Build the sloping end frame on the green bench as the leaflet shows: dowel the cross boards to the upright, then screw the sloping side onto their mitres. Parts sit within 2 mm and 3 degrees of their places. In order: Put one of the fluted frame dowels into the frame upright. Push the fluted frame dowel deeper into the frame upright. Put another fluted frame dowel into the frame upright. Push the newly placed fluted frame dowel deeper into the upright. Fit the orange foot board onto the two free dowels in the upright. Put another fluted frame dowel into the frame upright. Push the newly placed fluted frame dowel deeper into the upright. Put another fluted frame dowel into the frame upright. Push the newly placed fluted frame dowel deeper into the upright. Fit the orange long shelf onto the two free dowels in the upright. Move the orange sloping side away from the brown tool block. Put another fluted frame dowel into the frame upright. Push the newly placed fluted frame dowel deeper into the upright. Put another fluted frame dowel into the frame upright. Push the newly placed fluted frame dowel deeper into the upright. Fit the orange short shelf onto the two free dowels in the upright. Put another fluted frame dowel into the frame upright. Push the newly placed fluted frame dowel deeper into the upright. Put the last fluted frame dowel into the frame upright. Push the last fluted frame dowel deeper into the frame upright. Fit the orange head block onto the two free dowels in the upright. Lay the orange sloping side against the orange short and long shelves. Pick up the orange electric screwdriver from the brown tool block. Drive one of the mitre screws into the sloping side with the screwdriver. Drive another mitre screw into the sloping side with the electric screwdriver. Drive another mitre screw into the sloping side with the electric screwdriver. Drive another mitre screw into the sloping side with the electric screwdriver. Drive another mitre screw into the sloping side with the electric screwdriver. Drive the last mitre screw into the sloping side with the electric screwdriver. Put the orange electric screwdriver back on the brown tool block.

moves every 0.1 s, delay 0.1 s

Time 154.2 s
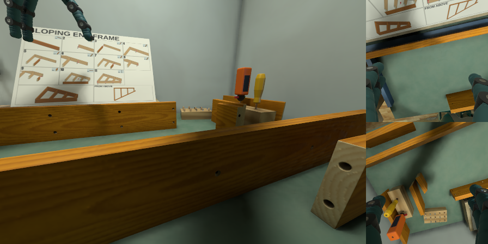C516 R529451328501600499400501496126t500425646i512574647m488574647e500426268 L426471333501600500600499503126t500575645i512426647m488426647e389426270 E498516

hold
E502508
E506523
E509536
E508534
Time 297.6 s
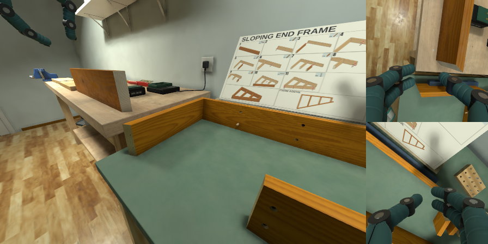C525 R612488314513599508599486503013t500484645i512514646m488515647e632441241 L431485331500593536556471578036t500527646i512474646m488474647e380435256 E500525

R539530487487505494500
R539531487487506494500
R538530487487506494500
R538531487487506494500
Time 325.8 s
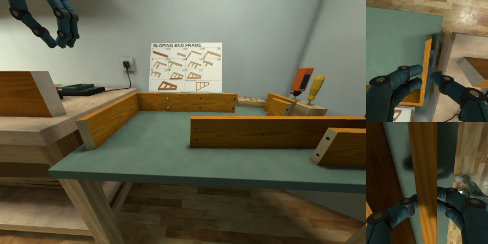C525 R620540311486599501495500400015t500484644i512517646m488517646e634453242 L433487329500598517400500500013t500515646i512485646m488485647e386431261 E500525

R500491500
R500489500
R500491500
hold
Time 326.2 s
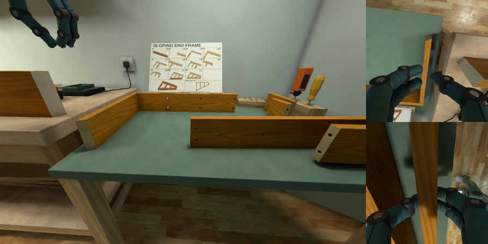C525 R620537311486599501495500400015t500484644i512517646m488517646e635452241 L433487329500598518400500500013t500515646i512485646m488485647e386431261 E500525

hold
hold
R499485489
R498470478
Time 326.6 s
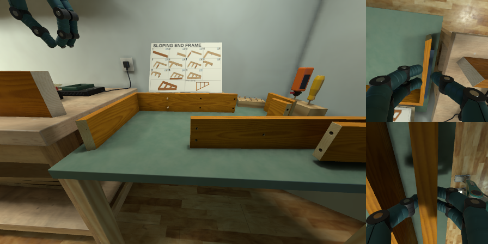C525 R620536310486599501495500400015t500484644i512517646m488517646e635452241 L433487329500598517400500500013t500515646i512485646m488485647e386431261 E500525

R499462473
R499464472
R499464473
R498467475
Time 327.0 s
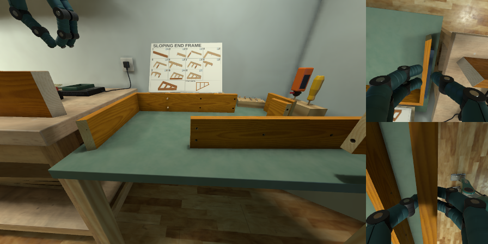C525 R619521299487599501495500400015t500484644i512517646m488517646e637446228 L433487329500598518400500500013t500515646i512485646m488485647e386431261 E500525

R499479484
hold
hold
hold
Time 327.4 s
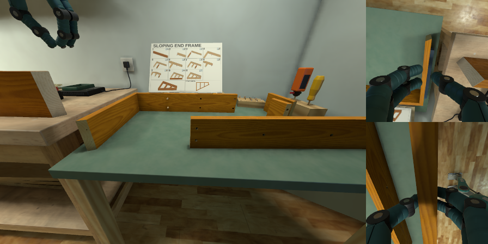C525 R619514294487599501495500400015t500484644i512517646m488517646e637443220 L433487329500598518400500500013t500515646i512485646m488485647e386431261 E500525

hold
hold
R500498500
hold
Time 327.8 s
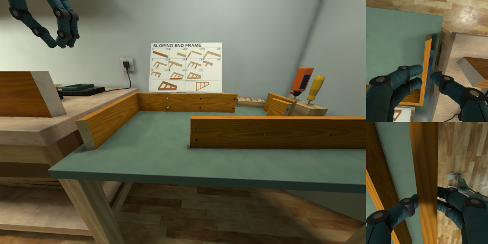C525 R619514294486599501495500400015t500484644i512517646m488517646e637444220 L433487329500598518400500500013t500515646i512485646m488485647e386431261 E500525

hold
hold
B501501500
B502504501
B503510501
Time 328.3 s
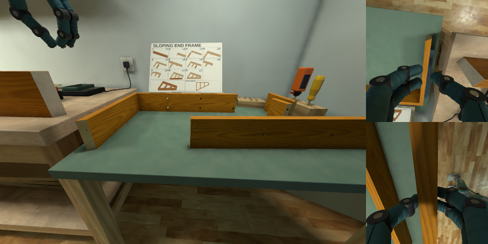C525 R619514294486599501495500400015t500484644i512517646m488517646e637444220 L433487329500598518400500500013t500515646i512485646m488485647e386431261 E500525

B504515502
B506520503
B507524503
B508528503
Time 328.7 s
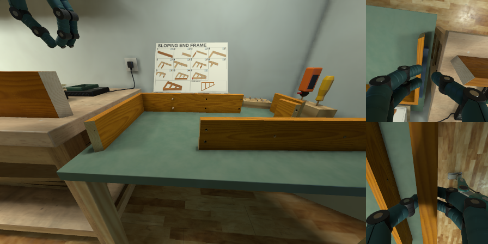C525 R619514294486599501495500400015t500484644i512517646m488517646e638444220 L433487329500598518400500500013t500515646i512485646m488485647e387431261 E500525

B509531504
B510534505
B511536505
B511537505
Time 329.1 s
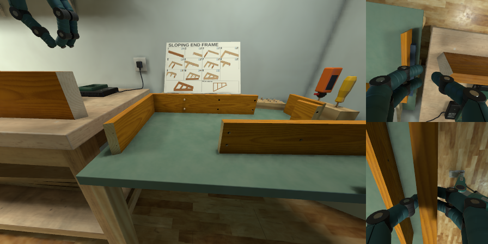C525 R619514294486599501495500400015t500484644i512517646m488517646e639444219 L433487329500598518400500500013t500515646i512485646m488485647e388431260 E500525

B511537505
B511536504
B511535504
B510534504
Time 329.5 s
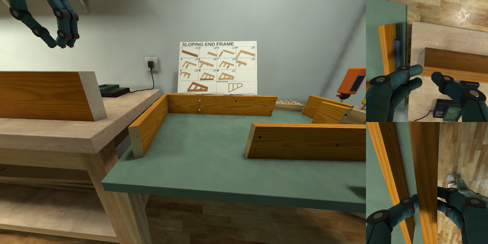C525 R619513294486599501495500400015t500484644i512517646m488517646e639444219 L433487329500598518400500500013t500515646i512485646m488485647e388431260 E500525

B509532504
B508528504
B507524504
Rt500531482i500471486m500471486 B506520503
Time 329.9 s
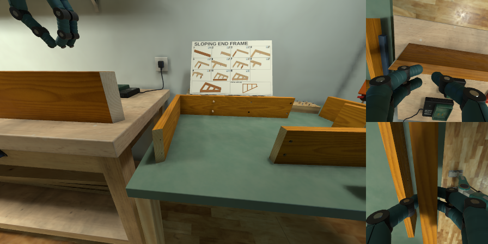C525 R619513294487599501495500400015t500484644i512517646m488517646e639444219 L433487329500598517400500500013t500515646i512485646m488485647e387431260 E500525

B505516502
B504511501
B502506501
hold
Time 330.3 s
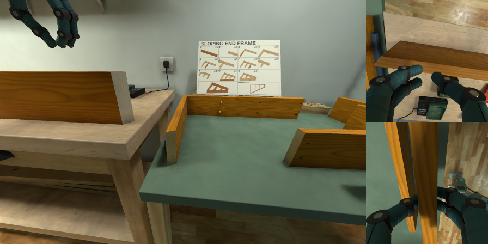C525 R619513294487599501495500400015t500484644i512517646m488517646e638444220 L433487329500598517400500500013t500515646i512485646m488485647e386431260 E500525

hold
hold
hold
hold
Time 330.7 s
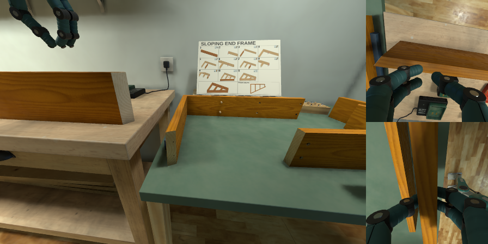C525 R619514294486599501495500400015t500484644i512517646m488517646e637444220 L433487329500598518400500500013t500515646i512485646m488485647e385431261 E500525

hold
hold
R495495505500504500500 L504500500500503502500t500505500i500496500m500496500
R488489510500508500500 L509501501500507504500t500513500i500487500m500487500
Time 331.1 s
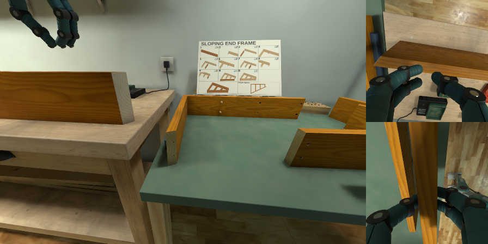C525 R619513294486599501494500400015t500484644i512517646m488517646e637444220 L433487329500598518400500500013t500516646i512485646m488485647e386431261 E500525

R481483517500513500500 L514503501500511507500t500513500m500487500
R476479522500517500500 L518503501501514509500
R474478523500518500500 L520503501501516510500
R474477523500518500500 L520503501500516510500
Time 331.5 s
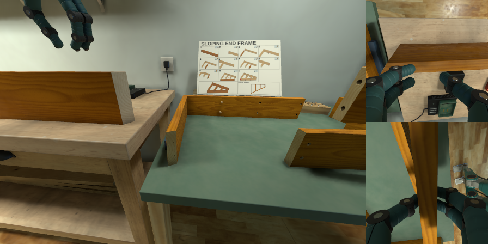C525 R610506302487599504474500404015t500484644i512517646m488517646e636444226 L439488329492598519402489518038t500529646i512473646m488473647e390430265 E500525

R474477523500519500500 L520503501500516510500
R474477524500519500500 L519503501501516510500
R474478523500519500500 L519503501501516510500
R474478523500519501500 L519503501501516510500
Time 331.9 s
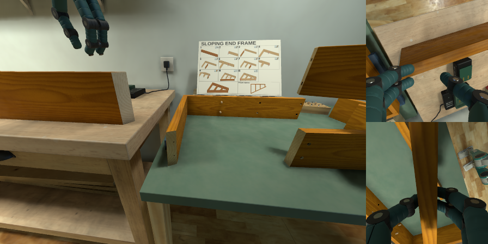C525 R599497312489599507448500415015t500484644i512517646m488517646e634444237 L447490330483596523412474541040t500529646i512473646m488472647e398428271 E500525

R474479523500518501500 L520503501501516510500
R474482523500518500500 L520503501500515510500
R474490522500519500500e485494526 L520504501500515510500e521494509
R474498521500519500500 L519504501501516510500
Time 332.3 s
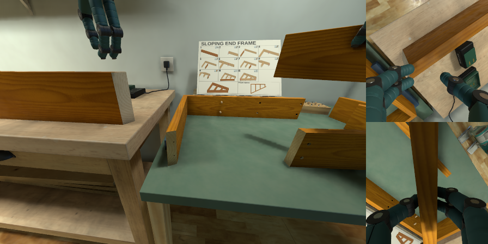C525 R588489322491599510427500432015t500484644i512517646m488517646e628443250 L456491330474592528429462559040t500529646i512473646m488472647e406427276 E500525

R474507520500519500500 L519503500501516510500
R474514519501519500500 L519503500501515510500
R474519518501518500500 L520503501501516510500
R474520518500518500500 L520503501500516510500
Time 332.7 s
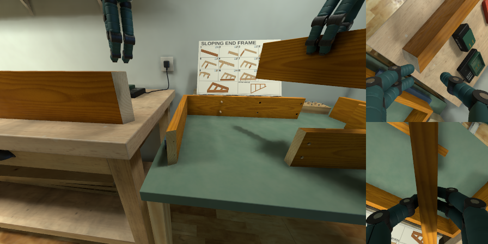C525 R577493331494599512411500455015t500484644i512517646m488517646e622442260 L464492331468588536451452573040t500529646i512473646m488472647e415425279 E500525

R474520519500519500500 L519503500500516510500
R474521519500519500500 L519503501501516510500
R474523517500517501500 L519504500501516510500
R476526516500516500500 L519505499501515510500
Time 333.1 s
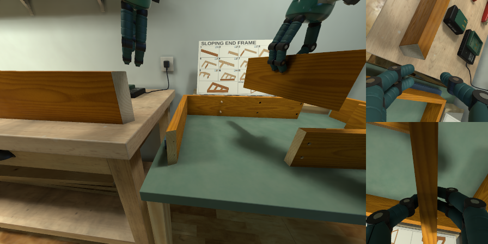C525 R566502339498599513402500481015t500484644i512517646m488517646e614445271 L472493331465582545478446581040t500529646i512473646m488472647e424425282 E500525

R479533515501514500500 L519505499501515510500
R481539514501512500500 L518506499500516510500
R483545512500510500500 L518507498500516510500
R484545512500508500500 L518507497501515510500e518498501
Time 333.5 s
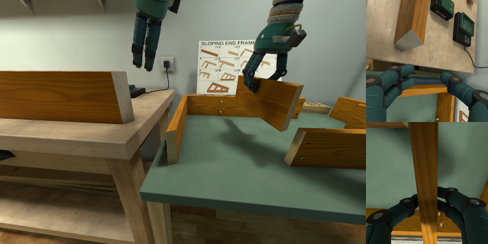C525 R557518345500599513400500501015t500484644i512517646m488517646e605451280 L480496331465577554505444583040t500529646i512473646m488472647e432425284 E500525

R486541513501506501500 L518508496501516510500e518497500
R488534514501505501500 L518509495500516510500
R491525512 L517511494500515510500
R493513510 L517510494501515510500
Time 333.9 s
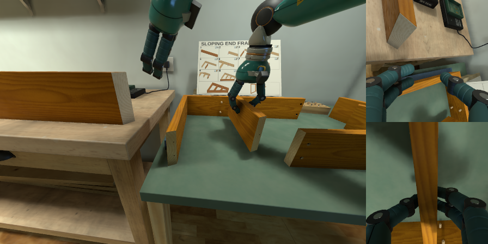C525 R551536351501599513401500510015t500484644i512517646m488517646e597461286 L488500330467571562533447578040t500529646i512473646m488472647e440425285 E500525

R497505506 L517510494501516510500
L517511494500516510500
L517511494500516510500
L516511493500516510500
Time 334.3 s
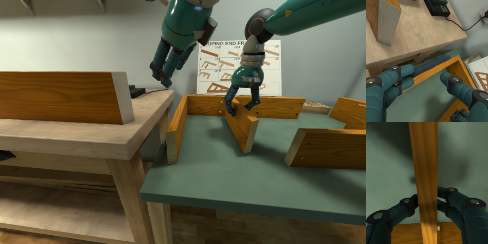C525 R550538353501599514401500510015t500484644i512517646m488517646e594464287 L495504327473566570557453567040t500529646i512473646m488472647e447427285 E500525

L516511494501516510500
Rt500530483i500471485m500471485 L517510494501515510500
L517511494500515510500
L517511494500516510500
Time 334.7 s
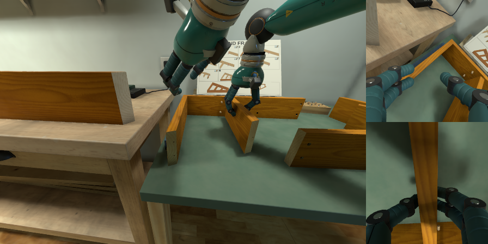C525 R550538353501599514401500510015t500484644i512517646m488517646e594464287 L503509325480562576578462551040t500529646i512473646m488472647e454428285 E500525

L516511494501516510500e516501497
L517510494501516510500
L517511494500516510500
L517514494500515510500
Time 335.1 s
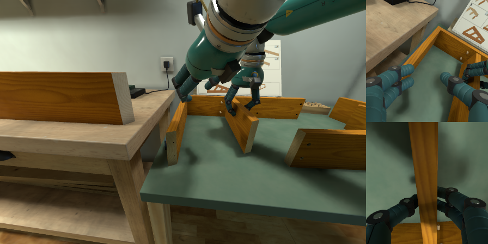C525 R550538353501599514401500510015t500484644i512517646m488517646e594464287 L510514322490559580592475530040t500529646i512473646m488472647e460430284 E500525

L518518494501515510500
R500499500 L520520494501516510500
L521524493500516510500
L521525493500515509500
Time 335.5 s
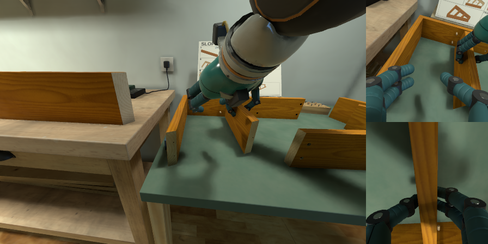C525 R550538353501599514401500510015t500484644i512517646m488517646e594464287 L519522320500557582599490507040t500529646i512473646m488472647e468433284 E500525

L518521494501513507500
L512516496501509506500e514508497
L506509498500505503500
hold
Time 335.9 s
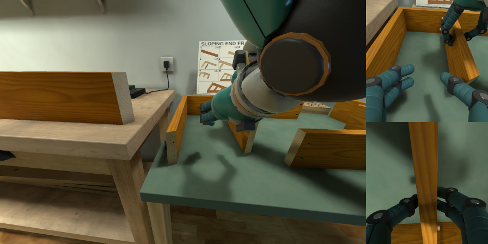C525 R550538353501599514401500510015t500484644i512517646m488517646e594464287 L525530318508557582600500491040t500529646i512473646m488472647e475439283 E500525

hold
hold
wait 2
L501499499
hold
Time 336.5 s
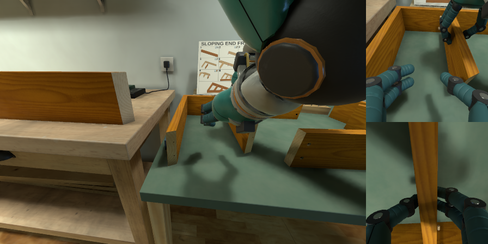C525 R550538353501599514401500510015t500484644i512517646m488517646e594464287 L526530318508557582599500490040t500529646i512473646m488472647e475439283 E500525

L500499500
hold
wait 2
R494500503
R489501507
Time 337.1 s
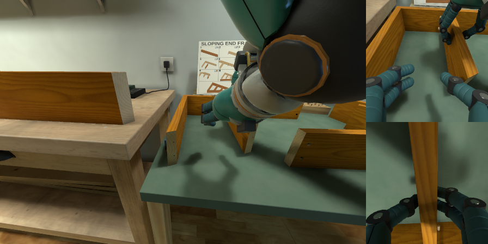C525 R550538353501599514401500510015t500484644i512517646m488517646e594464287 L526530318508557581599500490040t500529646i512473646m488472647e475439283 E500525

R486502509
R487502508
R491503505500499501500
R495503503
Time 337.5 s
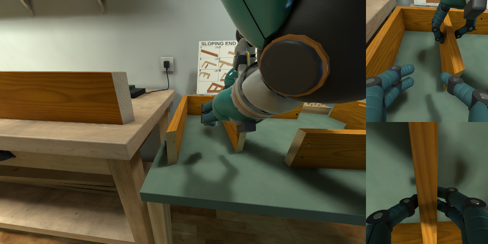C525 R545539356501599513401500510015t500484644i512517646m488517646e588465290 L526530318508557581599500490040t500529646i512473646m488472647e475439283 E500525

hold
hold
hold
R501500500501500502500
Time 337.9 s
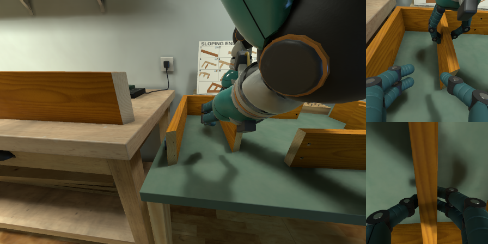C525 R543540357500599513400499509015t500484644i512517646m488517646e587466290 L526530318508557582599500490040t500529646i512473646m488472647e475439283 E500525

R501500501501501503500
R501500501
R499501501500500501500
R499501502
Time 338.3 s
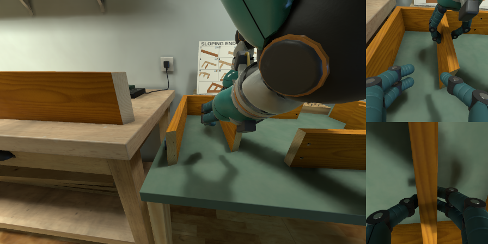C525 R544541357498599514401496510015t500484644i512517646m488517646e588467290 L526530318508557582599500490040t500529646i512473646m488472647e475439283 E500525

R500500503
R501500505
R501500507
R501500508
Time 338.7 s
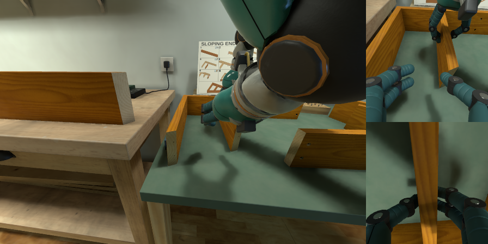C525 R543541358497599514401496510015t500484644i512517646m488517646e587467290 L526530318508557582599500490040t500529646i512473646m488472647e475439283 E500525

R501500508
R501500508
hold
hold
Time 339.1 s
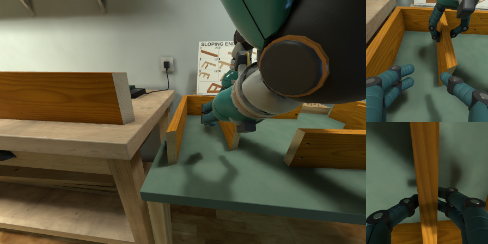C525 R543541360497599513401496510015t500484644i512517646m488517646e586468291 L526530318508557582599500490040t500529646i512473646m488472647e475439284 E500525

R501500502
R500499497
R499497495
R499496495
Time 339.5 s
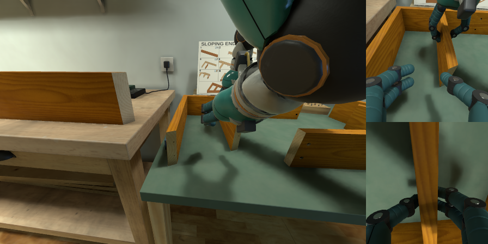C525 R544541359497599514401496510015t500484644i512517646m488517646e587467290 L526530318508557581599500490040t500529646i512473646m488472647e475439283 E500525

R499495496
hold
hold
hold
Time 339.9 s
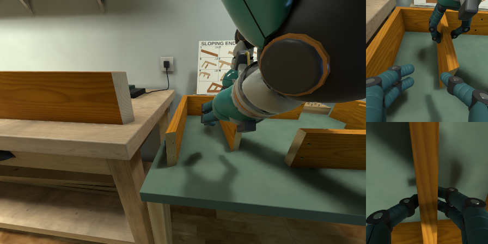C525 R543540357497599514401496510015t500484644i512517646m488517646e588467290 L526530318508557582599500490040t500529646i512473646m488472647e475439283 E500525

R500496498
R500495497
R499496497
hold
R500497499
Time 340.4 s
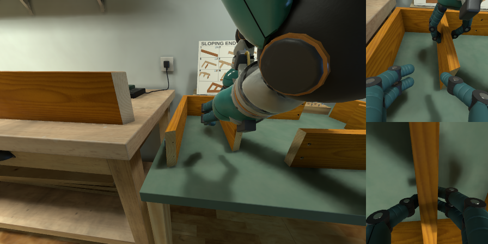C525 R543540357497599514401496510015t500484644i512517646m488517646e588466290 L526530318508557582599500490040t500529646i512473646m488472647e475439283 E500525

R500497499
Rt500530484i500470484
R500499499501500500500
R500500498502499500500 L500500499
R500500499
R500500500501500500500
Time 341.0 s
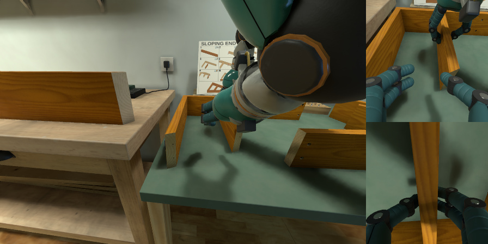C525 R543540357497599516400496509015t500484645i512517646m488516646e589466290 L526530318508557582599500490040t500529646i512473646m488472647e475439283 E500525

R500500502
R501500504
R501499506
R501499507
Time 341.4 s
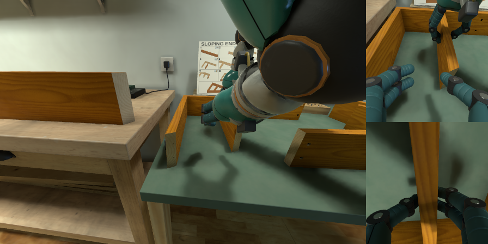C525 R543541358498599516401496509015t500484645i512516646m488516646e589467290 L526530318508557582599500490040t500529646i512473646m488472647e475439283 E500525

R501499508
R501499507
R501499505
hold
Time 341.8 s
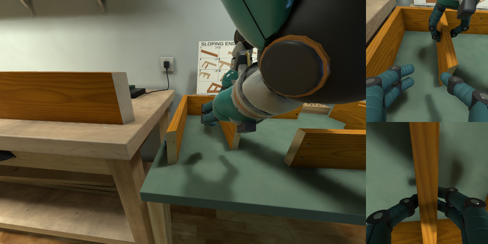C525 R543541359498599515400496509015t500484645i512516646m488516646e587467291 L526530318508557582599500490040t500529646i512473646m488472647e475439283 E500525

hold
R501499502 L509506500
R500500500501500500500t500523489i500477489m500477489 L519513500t500496500i500503500m500504500
Rt500508497i500492497m500492497 L529520500t500495499m500503499
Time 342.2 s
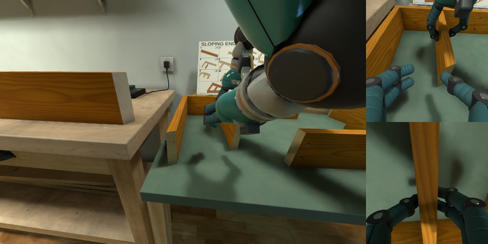C525 R544541359498599516401496509015t500484645i512516646m488516646e587467291 L528532317508557581599500490040t500529646i512473646m488472647e476440283 E500525

R501500503502500500500t500499500i500501500m500501500 L533523502t500484495i500511497m500512497
R502501519510500498500t500498500i500502500m500502500e498497501 L523523510t500496499i500502500m500503500
R504502536520501496500t500498500i500503500m500503500 L510520520t500488496i500509498m500510498
R504504543524501495500t500497500i500504500m500504500 L503518526t500506503i500497502m500497502e502517502
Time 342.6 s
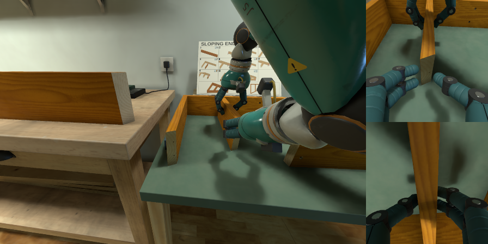C525 R544540365500597526400498509020t500481645i512519646m488519646e587466291 L539541321508557581600500490023t500519643i512479645m488479645e485451282 E500525

R504503540523500495500t500504499i500496499m500496499 L503517525
R502502525515500497500t500519493i500484495m500484495 L502513521t500509503m500494502
Rt500531484i500474489m500474489 L501510515t500498501i500503501m500503501
Rt500532481i500474488m500474488 L501505508t500495500i500505500m500505500
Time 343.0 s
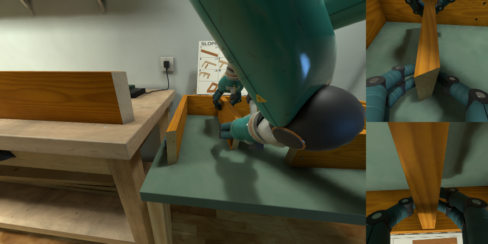C525 R545541378505587549400500510017t500483644i512517646m488517646e584468292 L540548330508557581600500490030t500524646i512477647m488477647e485459282 E500525

Rt500533481i500474488m500474488 Lm500506500
Rt500532481 Lt500495500i500506500m500506500
Lt500495500i500501500m500501500
Lt500499499i500501499m500502499
Lt500486494i500511496m500512495
